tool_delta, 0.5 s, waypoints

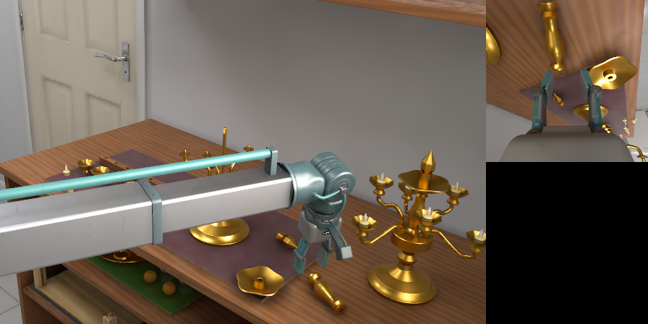R 185 643 948, -2 98 22, -91 7 -41, 44. Base. Camera 721, 3 41 91, 100 -7 0

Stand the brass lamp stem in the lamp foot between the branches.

R562474505491405502500 B500500500
